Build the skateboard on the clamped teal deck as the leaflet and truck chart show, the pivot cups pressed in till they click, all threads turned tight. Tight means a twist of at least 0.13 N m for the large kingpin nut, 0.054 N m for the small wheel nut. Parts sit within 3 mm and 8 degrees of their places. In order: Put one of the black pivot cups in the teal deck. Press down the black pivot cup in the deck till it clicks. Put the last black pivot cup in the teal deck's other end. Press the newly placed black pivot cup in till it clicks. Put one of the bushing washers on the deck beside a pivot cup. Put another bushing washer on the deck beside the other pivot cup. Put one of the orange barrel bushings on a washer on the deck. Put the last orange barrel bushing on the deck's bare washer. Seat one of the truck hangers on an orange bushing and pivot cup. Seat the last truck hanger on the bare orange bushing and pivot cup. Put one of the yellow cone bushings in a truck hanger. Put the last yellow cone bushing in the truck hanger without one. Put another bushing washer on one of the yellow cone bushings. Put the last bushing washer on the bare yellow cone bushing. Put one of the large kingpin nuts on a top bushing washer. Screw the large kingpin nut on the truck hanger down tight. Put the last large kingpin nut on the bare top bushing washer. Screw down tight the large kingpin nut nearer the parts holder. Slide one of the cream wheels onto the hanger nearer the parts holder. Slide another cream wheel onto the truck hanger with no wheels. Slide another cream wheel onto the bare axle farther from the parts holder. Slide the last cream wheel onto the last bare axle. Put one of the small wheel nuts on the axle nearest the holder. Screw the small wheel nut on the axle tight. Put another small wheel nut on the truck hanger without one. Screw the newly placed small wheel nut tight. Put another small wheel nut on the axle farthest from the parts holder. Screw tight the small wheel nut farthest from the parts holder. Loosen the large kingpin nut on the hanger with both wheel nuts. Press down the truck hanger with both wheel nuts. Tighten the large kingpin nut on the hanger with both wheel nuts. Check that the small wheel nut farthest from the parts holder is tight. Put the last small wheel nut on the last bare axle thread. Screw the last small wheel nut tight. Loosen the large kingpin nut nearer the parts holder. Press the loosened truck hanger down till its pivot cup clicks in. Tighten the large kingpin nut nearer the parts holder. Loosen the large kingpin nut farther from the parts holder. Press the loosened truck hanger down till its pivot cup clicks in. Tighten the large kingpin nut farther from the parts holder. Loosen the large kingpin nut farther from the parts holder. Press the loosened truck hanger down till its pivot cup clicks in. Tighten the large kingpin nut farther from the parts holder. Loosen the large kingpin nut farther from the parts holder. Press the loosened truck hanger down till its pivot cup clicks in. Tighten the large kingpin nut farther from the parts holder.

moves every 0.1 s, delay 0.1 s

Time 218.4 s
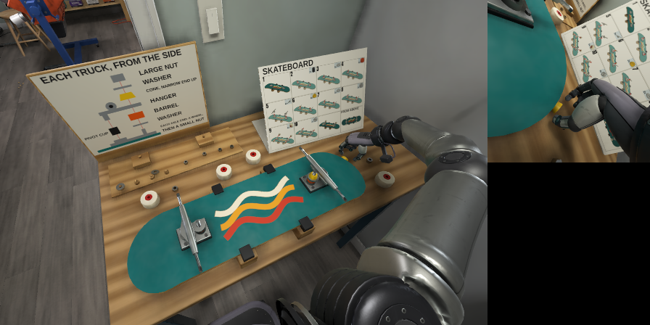C551 R593648377502600500422502562022t513516604i513563605m505536563r492534556e587572301 E475552

R497513501
R499514499500500501500
R499510499
hold
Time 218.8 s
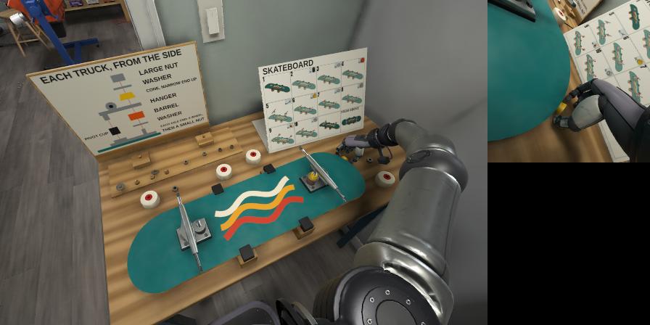C551 R592653378499600499421500561022t513516604i513563605m505536563r492534556e581577306 E475552

hold
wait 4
R500499498
hold
hold
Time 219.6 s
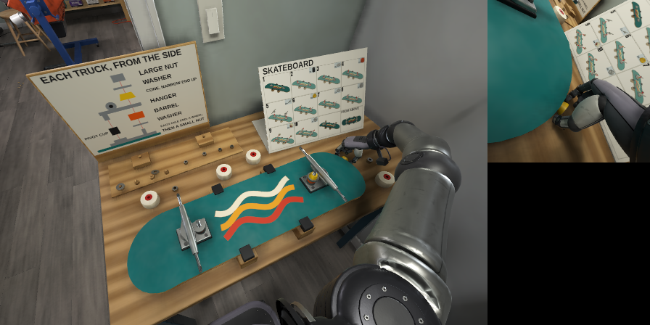C551 R592654378499600499421500561022t513516604i513563605m505536563r492534556e581579307 E475552

R499498498
hold
hold
hold
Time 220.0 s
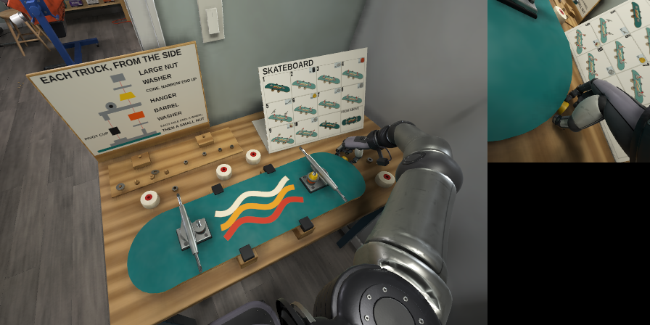C551 R592653377499600499421500561022t513516604i513563605m505536563r492534556e581579306 E475552

Rt500505500i500496500
hold
hold
R499499499t500504500i500496500
Rt500503500
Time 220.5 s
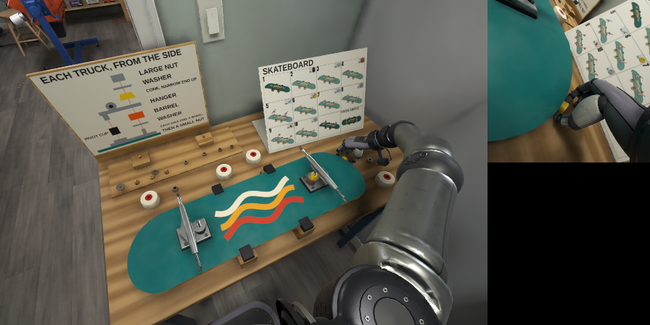C551 R592653377499600499421500561016t513520604i513560605m505536563r492534556e581579306 E475552

Rt500503500i500497500
Rt500503500i500497500
Rt500503500i500497500
Rt500503500i500496500
Rt500501500i500499500
Rt500505499i500495499m500500498r500500498
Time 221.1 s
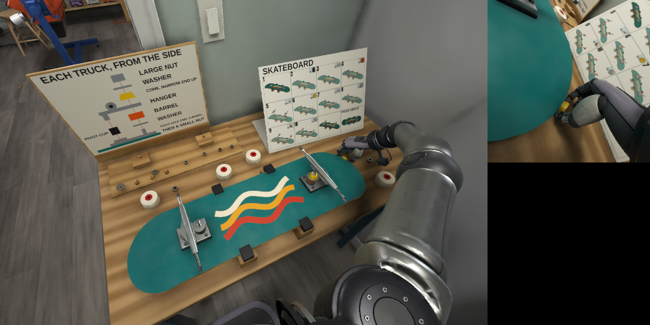C551 R592653377499600499421500561010t513524605i513556605m505536563r492534556e581579306 E475552

Rt500509497i501491497m500500497
R500499500r500500497
R503498503t500511497i501490497m500500497
R504498506t501511498m500500497r500500498
R504498506r500500498
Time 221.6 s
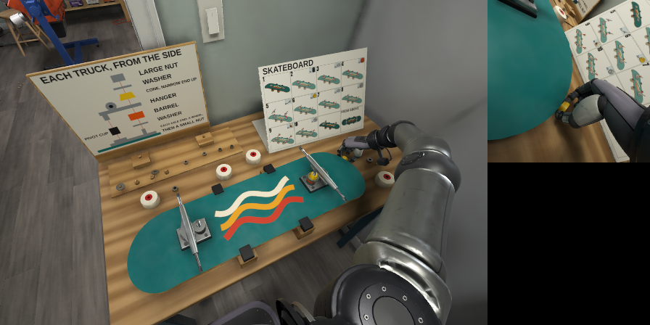C551 R592653378499600499421500561009t512524604i513555605m505536560r492534553e580580307 E475552

Rt502511497m500500497r500500498e483532506
Ri502490498r500500498
R499499499m500500497r500500498
hold
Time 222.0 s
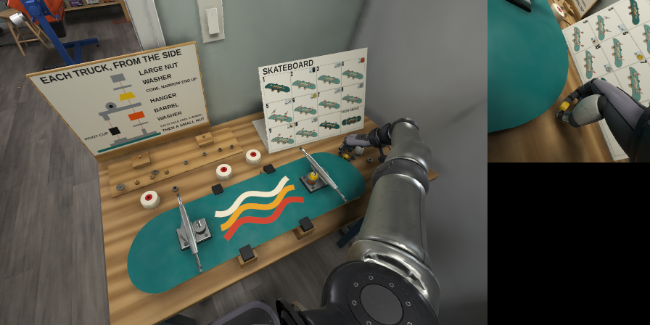C551 R594653380499600499421500561008t513525604i513555605m505537556r492534551e575589309 E475552

Rt500510497i501489497m500500498r500500498
hold
R499499498
R499500498t501510497m500501499r500501499
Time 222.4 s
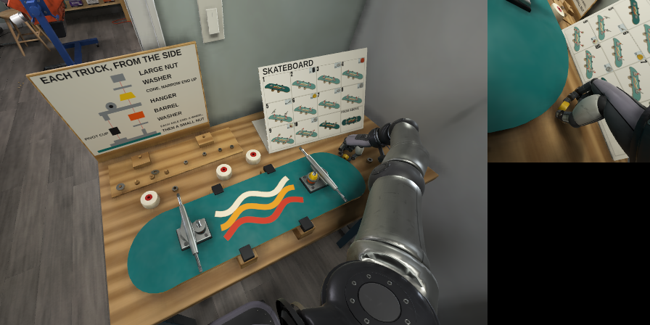C551 R594653380499600499421500561008t513526604i513555605m505537554r492534549e574590309 E475552

hold
R498500498e503497500
hold
Rr500501499
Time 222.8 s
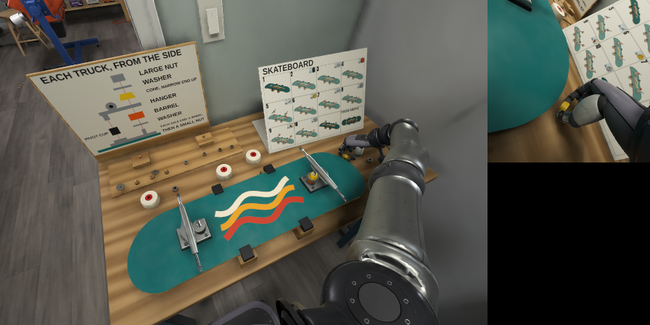C551 R594654380499600499421500561009t513525604i512555605m505538553r492535548e574590309 E475552

hold
hold
hold
hold
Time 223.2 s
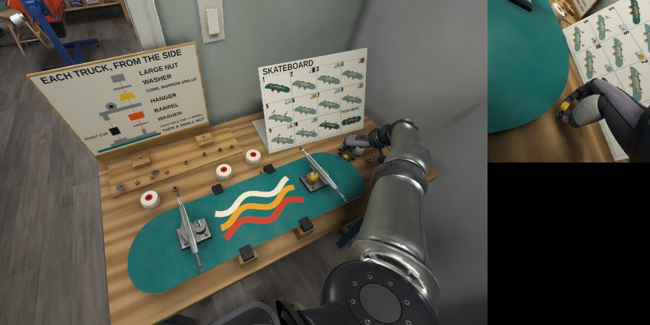C551 R594654380499600499421500561009t513525604i512555605m505538553r492536547e575589309 E475552

hold
R498500499
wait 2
Rt501508498i502491498r500501500
Rt500503499i500497499r500501500
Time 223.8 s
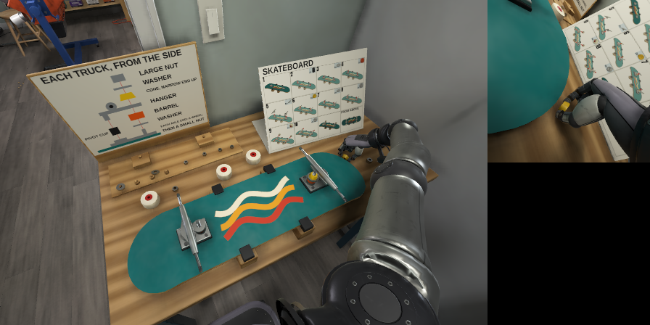C551 R594654380499600499421500561009t513525604i513555605m505538553r492536547e575589309 E475552

Rt500499500i500501500r500499500
Rt500498500i499502500r500499500
Rt500497500i500503500
Rt500496500i500504500
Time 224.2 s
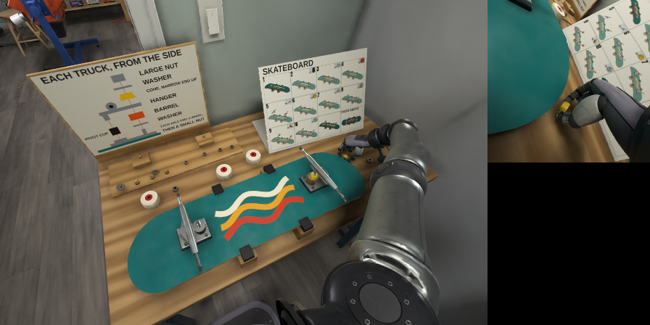C551 R593654380499600499421500561011t512523604i512556605m505538553r492535547e575589309 E475552

Rt500493500i500506500m500499504r500499503
Rm500500505r500499504
Rm500500505r500498505
Rm500500505r500499505
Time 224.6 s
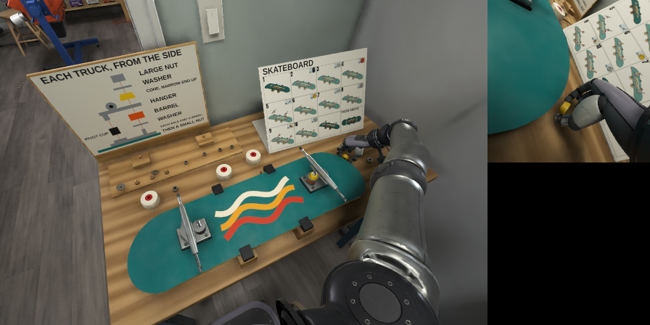C551 R593654380499600499421500561019t512518604i512562605m505537556r492534549e575589309 E475552

Rm500500504r500500505e503494498
R501497500502501497500m500499504
R500498498505503495500m500500502
R498498496508504493500
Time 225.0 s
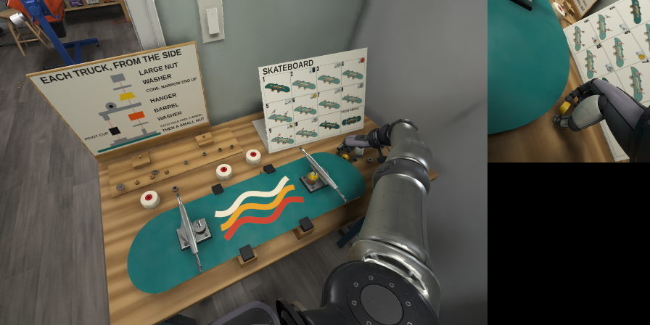C551 R594654380500600499421500562022t512516604i512563605m505537561r492534555e576587309 E475552

R496499494510504491500
R494500495512505489500
R494500496513505488500
R494500497514506487500
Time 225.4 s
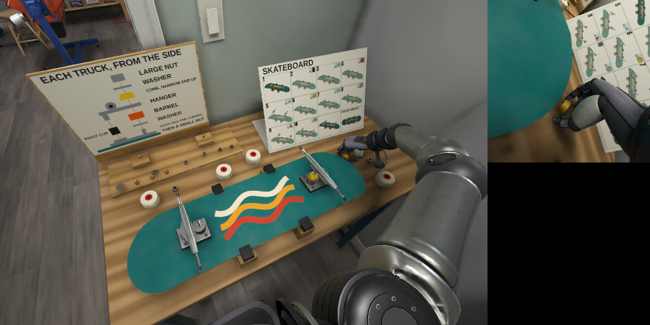C551 R594654379510599509425502566022t512516604i512563605m505537562r492534555e587574301 E475552

R494499497515506487500
R493499498515506487500
R493498499513504490500
R495497500509502493500
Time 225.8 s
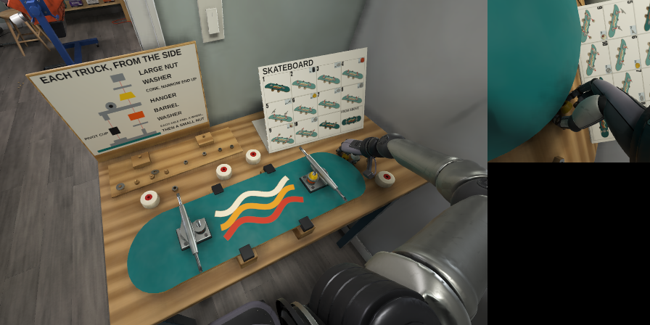C551 R593654379526594523430502571022t512516604i512563605m505537562r492534555e596576289 E475552

hold
hold
hold
hold
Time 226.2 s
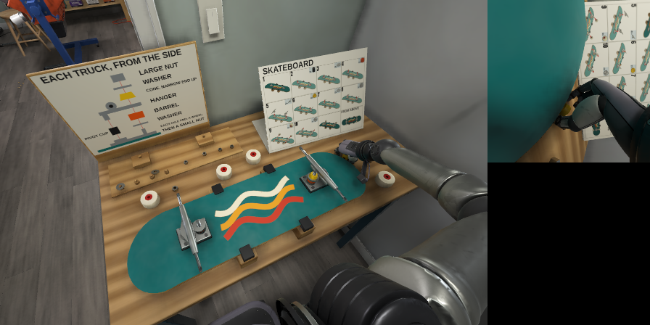C551 R592654379531590530431500573022t512516604i512563605m505537562r492534555e598579285 E475552

Rt500505500i500495500
hold
Ri500495500
Rt500504500i500495500
Rt500503500i500495500
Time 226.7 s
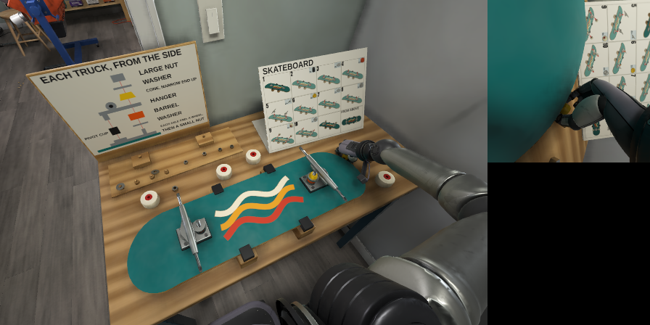C551 R592654379531590530431500573015t512520604i512559605m506537562r492534555e598579285 E475552

Rt500503500i500495500
Rt500504500i500495500
Ri501495500
Rt501500500i500498500
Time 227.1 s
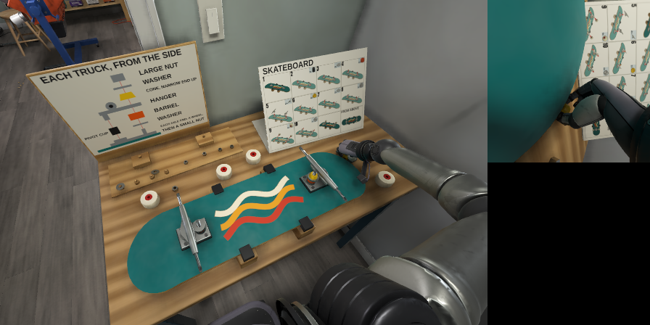C551 R592654379531590530431500573010t512523604i513554606m506537562r492534555e598579285 E475552

Rt501504499i501494498r500500499
Rt501509497i502490496m500500497r500500497
Rt501513496i502488495
R499498499i502489496
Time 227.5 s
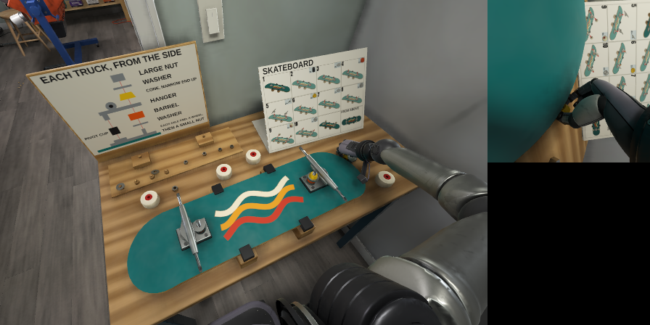C551 R592654379531590530431500573008t513523604i513551605m506537561r492534554e598579285 E475552

R499491499t501513496i502489496m500500497r500500498
R499484499i502488496r500500498
R499476499t501513496m500500497r500500498
R499470499m500500497r500500498
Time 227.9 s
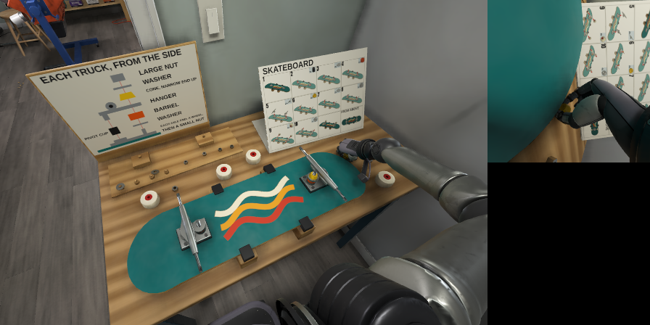C551 R592652379531590530431500572007t513525604i514551605m506537558r492534552e598580283 E475552

R499461499i501487496r500500498
R500457500m500500498r500500498
R500467500
Rm500501498r500501498
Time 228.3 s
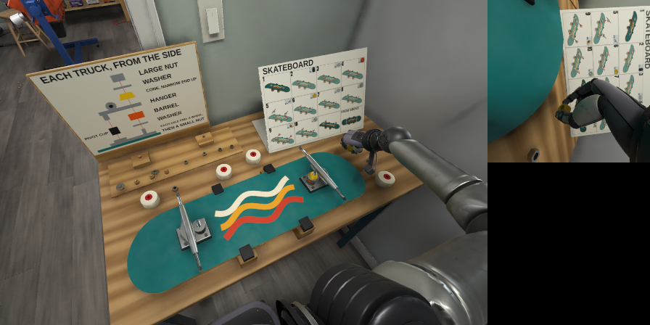C551 R592641379531590530431500572007t513525604i513551605m506537555r492534549e600582279 E475552

R499494499
hold
R499499499
Rr499501499
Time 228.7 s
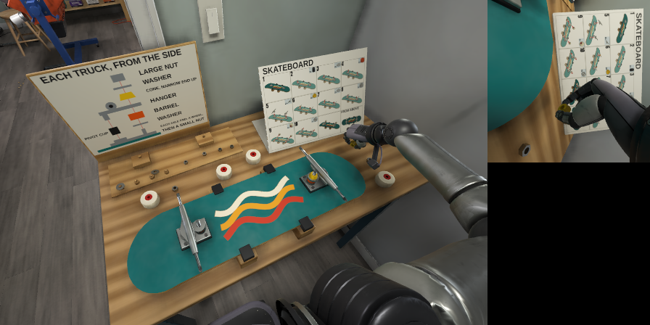C551 R592636379531590530431500573007t513525604i513551605m506538553r492535547e600582278 E475552

B500505500
B501517501
B501530502
B501534503
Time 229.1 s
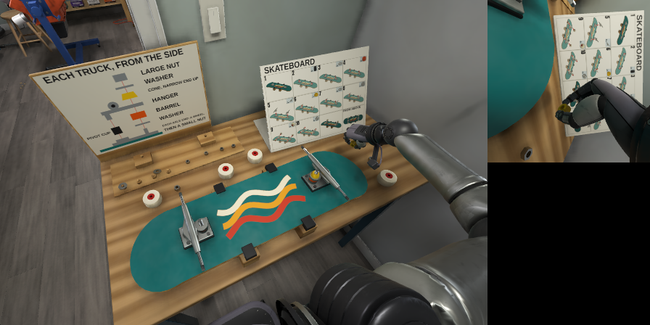C551 R591637379531590529431500573007t513525604i513551605m506538553r491536546e600582278 E475552

B501525502
hold
hold
hold
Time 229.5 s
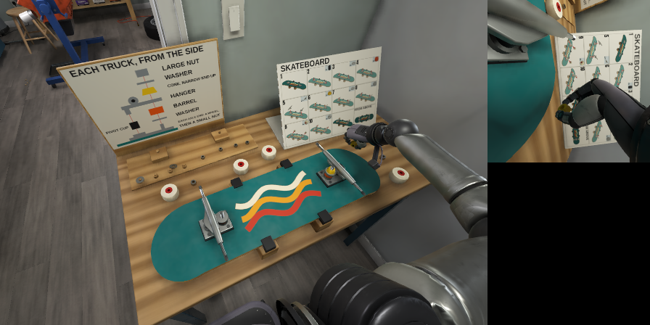C551 R594636379532590530431500573007t513525604i513551605m506538553r491536546e602582279 E475552

hold
hold
hold
hold
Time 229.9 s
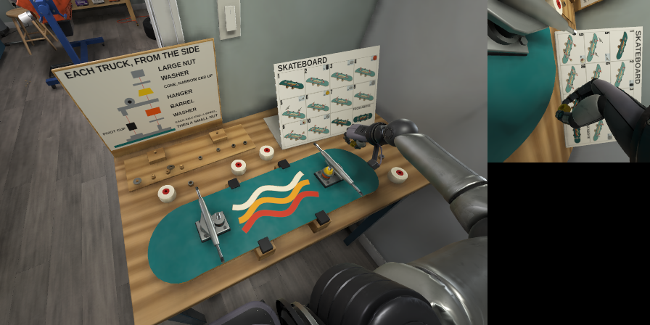C551 R593636379532590530431500573007t513525604i513551605m506538553r491536546e600582278 E475552

hold
R499499500
hold
hold
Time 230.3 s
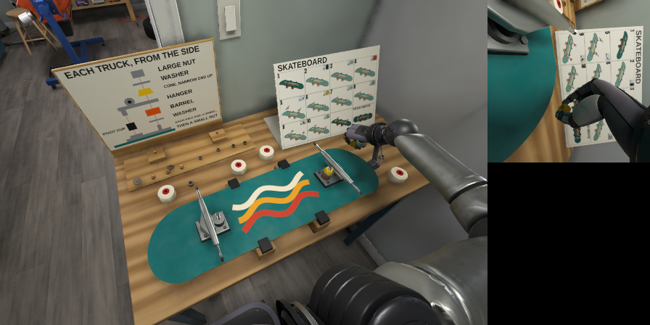C551 R592636379531590530431500573007t513525604i513551605m506538553r491536546e600582278 E475552

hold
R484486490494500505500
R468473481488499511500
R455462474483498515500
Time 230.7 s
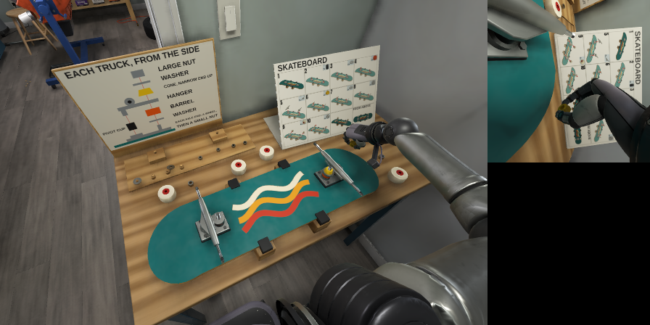C551 R590634377529592527431501572007t513525604i513551605m506538553r491536546e600582278 E475552

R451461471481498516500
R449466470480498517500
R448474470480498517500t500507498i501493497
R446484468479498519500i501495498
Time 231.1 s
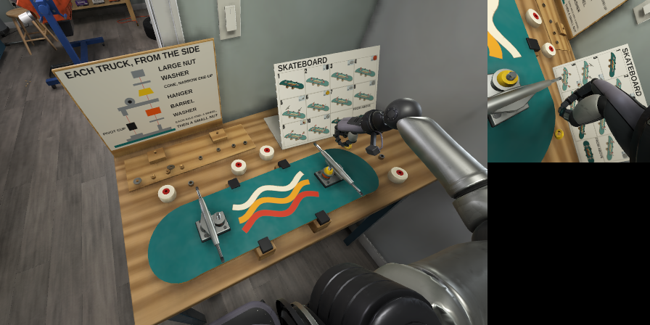C551 R574623368511599507430503571000t514533601i514542602m506538553r491536546e601582277 E475552

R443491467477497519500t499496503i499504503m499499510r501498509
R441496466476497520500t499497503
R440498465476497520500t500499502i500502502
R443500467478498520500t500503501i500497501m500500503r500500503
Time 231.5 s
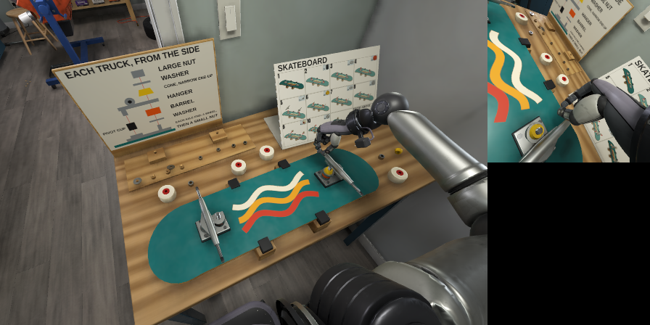C551 R555620356490598482427505568000t512530604i514546605m505536561r492534554e600580279 E475552

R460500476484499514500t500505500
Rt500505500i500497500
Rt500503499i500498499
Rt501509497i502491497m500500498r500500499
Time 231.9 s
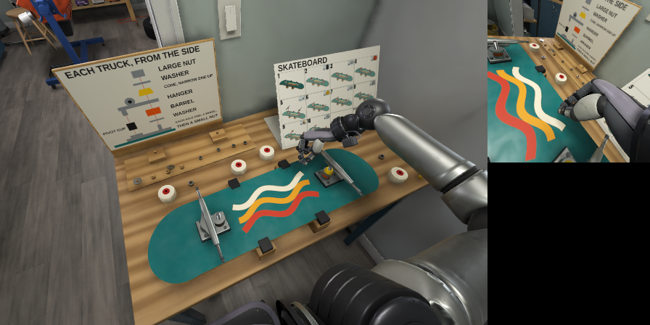C551 R542620348476591465425506566000t512534605i514544606m505536563r492534555e599579281 E475552

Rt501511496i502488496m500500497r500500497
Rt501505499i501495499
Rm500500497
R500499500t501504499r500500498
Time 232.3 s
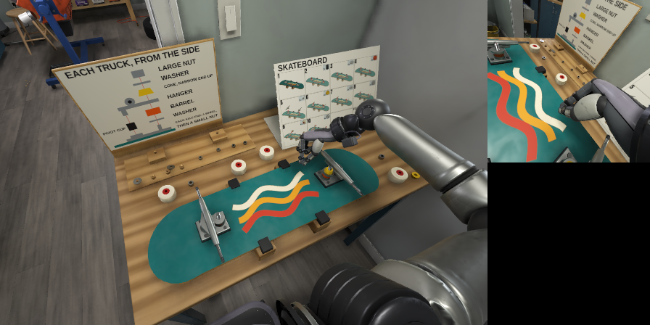C551 R542620348476591465425506566000t512534605i514543605m505537560r492534553e599579281 E475552

R516499501503503496500t501500499i500500499r500500499
R537499502506507490500t500490500i499511501m500500502r500500501
R555499503508510486500t500482500i498520501m500500504r500500503
R564498504509511484500t500482500i499520500r500500504
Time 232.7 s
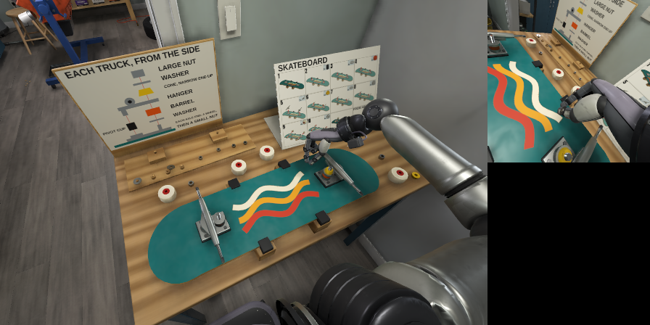C551 R549620349480593470428507569000t512530605i514547606m505536559r492534552e600581279 E475552

R565501504510511484500i499513499
R565504505510511484500
R564509505510511484500t500498500
R563514505509511484500t501500500i499500500
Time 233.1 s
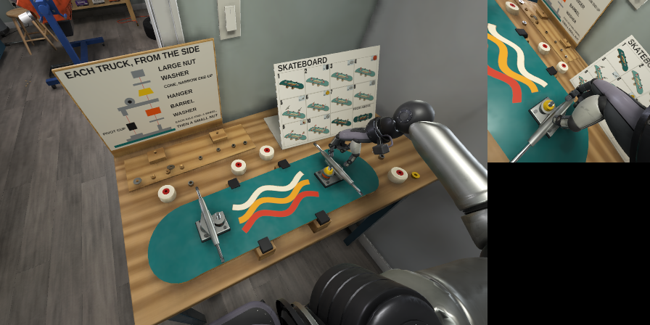C551 R571621351494598482439510579023t512515605i513564605m505537562r492534556e602585270 E475552

R562518504509511484500t500501500i500499500
R562519505510511484500t500501500
R562520504510511484500
R562520505510511484500e500507488
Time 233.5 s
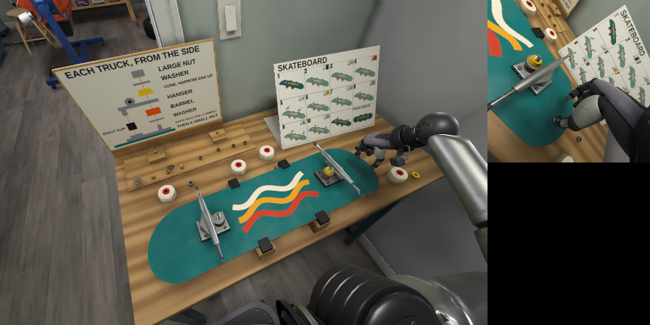C551 R593627353510599493452511587022t513516605i513563605m505537562r492534556e603587264 E475552

R561520505510511484500e499508490
R561520505509511484500
R561520505510511484500
R561521505510511484500
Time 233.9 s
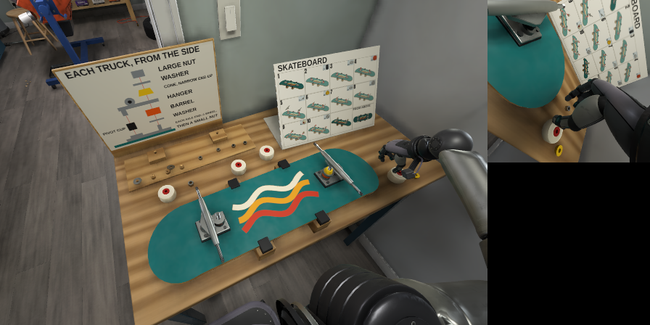C551 R614634355527596501465508593022t513516605i513563605m505537562r492534556e603589261 E475552

R560521505510511485500
R558520505509510485500e498505507
R548520505507508488500
R536521504506506490500
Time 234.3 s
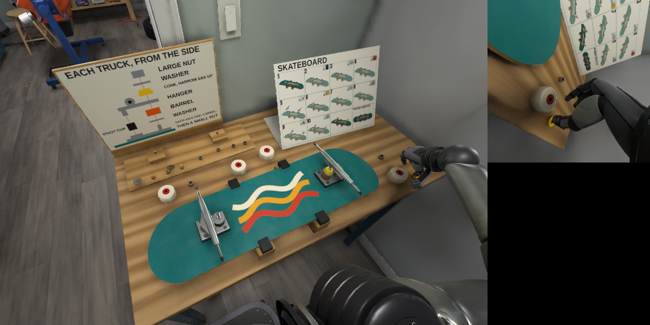C551 R635641357543590507478503597022t513516605i513563605m505537562r492534556e602590261 E475552

R520516503504504494500
R509509501
hold
hold
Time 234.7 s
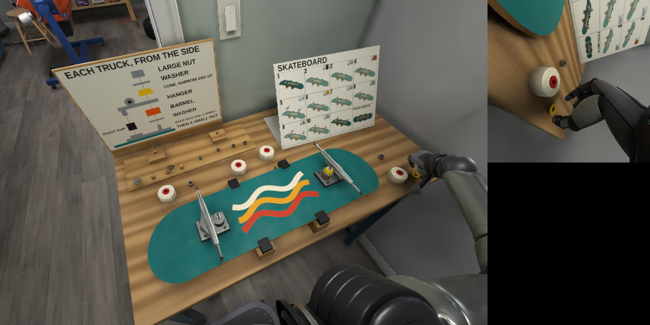C551 R643646358549587509482500598022t513516605i513563605m505537562r492534556e602591264 E475552

hold
hold
hold
R499500502
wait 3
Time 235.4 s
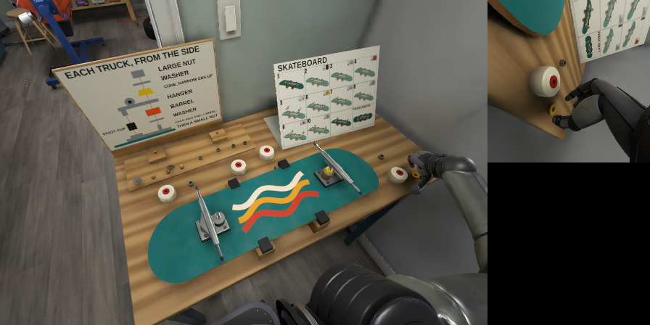C551 R643646358549587509482500598022t513516605i513563605m505537562r492534556e602591264 E475552

hold
R502506503
R506513505
R508517506
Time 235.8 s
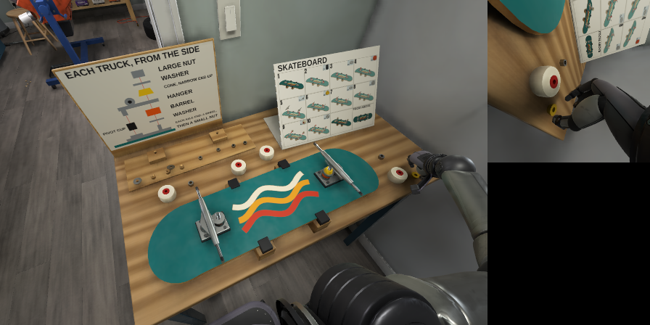C551 R644647359549587509482500598022t513516605i513563605m505537562r492534556e602591265 E475552

R509516504
R508514503
R507512501
hold
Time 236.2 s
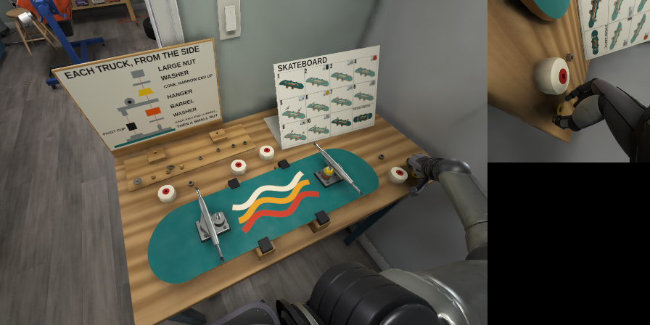C551 R647653361549587509482500598022t513516605i513563605m505537562r492534556e600591270 E475552

R502503500
hold
hold
R498499500
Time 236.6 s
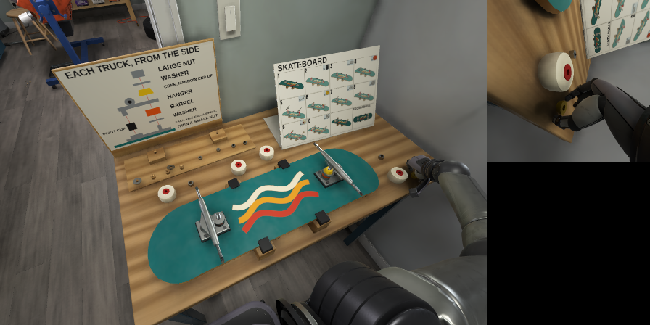C551 R648654361549587509482500598022t513516605i513563605m505537562r492534556e600592272 E475552

hold
Rt500505500i500495500
hold
Rt500505500
Rt500505500i500495500
Rt500505500
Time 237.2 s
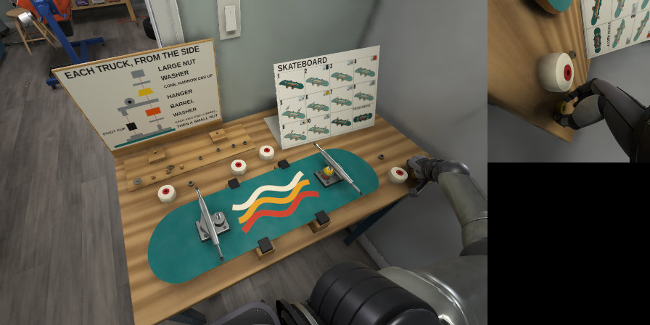C551 R648654361549587509482500598016t513520605i513559605m505537562r492534556e600592272 E475552

Ri500495500
Rt500502500i500497500
Rt500503499i500496499r500500499
R499500499t501508498i501492498m500500498r500500498
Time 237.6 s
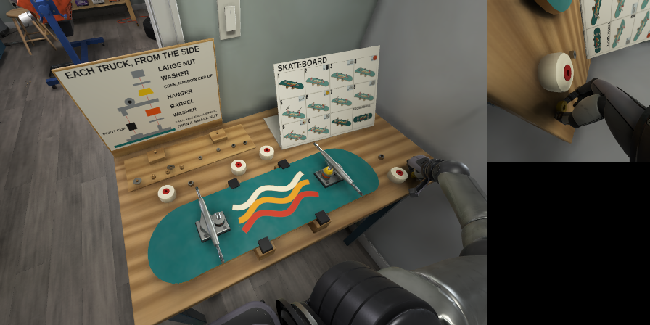C551 R648654361549587509482500598011t513523605i513556606m505537562r492534556e600592272 E475552

Rt501512496i502489496m500500497
R499496499t501511497r500500497
R498490499t501512497i501489497m500500497
R498483500m500500497r500500498
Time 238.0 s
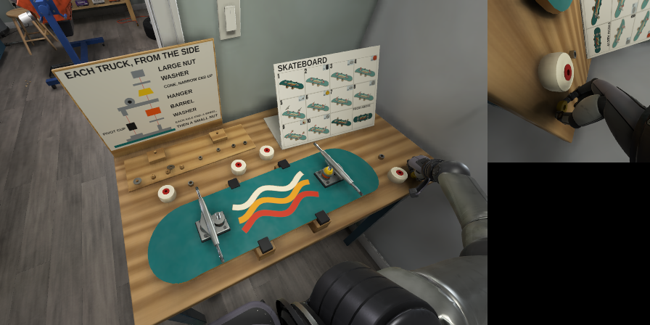C551 R648654361549587509482500598009t513524604i514555605m505537560r492534553e600592272 E475552

R498478499r500500498
R499479500m500500497r500500498
R499486499
R499493500m500500498r500500498
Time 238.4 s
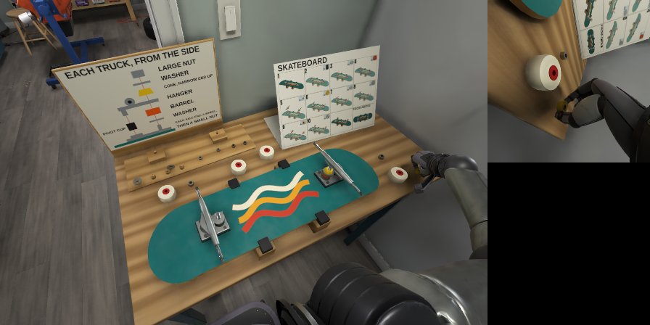C551 R648648361549587509482500598009t513524604i513555605m505537556r492534551e601590270 E475552

Rm500500498r500500498
hold
hold
R493487499499499501500m500501499r500501499e501501496
R486477497496496503500e502499493
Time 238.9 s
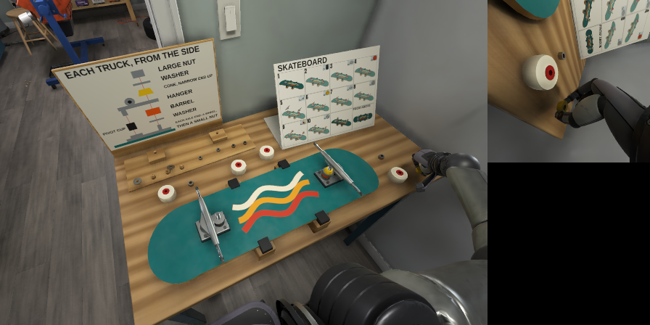C551 R648647361549587509482500598009t513524604i513555605m505537554r492534549e601589270 E475552

R471472494492492507500e503497490
R458474491488487510500e503495493
R445477490484484514500i502488497r500501499e502494497
R438477489482481516500
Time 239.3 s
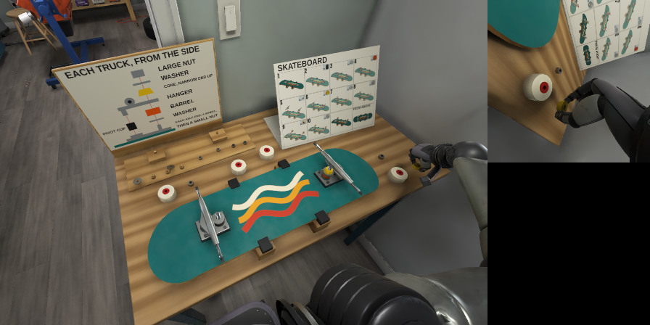C551 R638639359541591505473507596010t513524604i513555605m505538553r492535548e602588267 E475552

R434477489481480517500
R433476489480479518500
R432477488480479518500
R432477489480479518500
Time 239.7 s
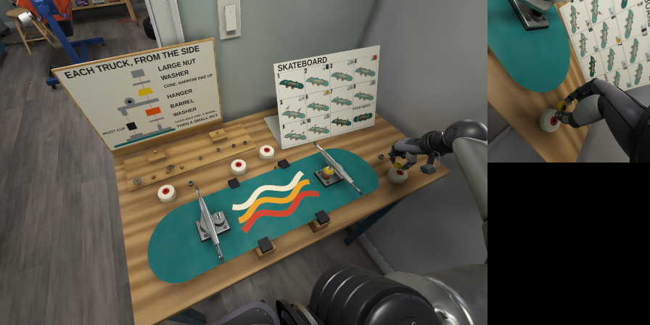C551 R617632355524597492450519584010t513524604i513555605m505538553r492536547e602586268 E475552

R432477488480480518500
R432477489480480518500
R431478489479480518500
R431480489479479518500
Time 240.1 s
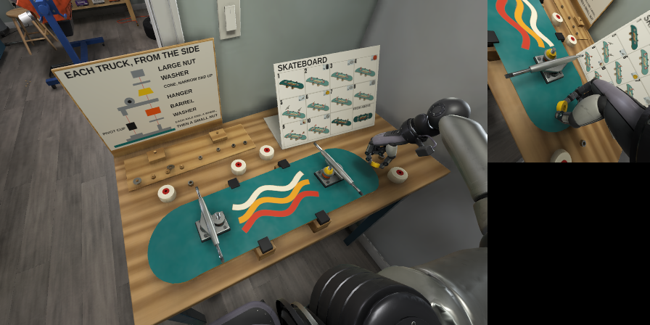C551 R594624350509596474428524565010t513524604i513555605m505538553r492536547e601581274 E475552

R430484489479479518500
R430490488480479519500
R432498489480480518500
R434507489481481518500
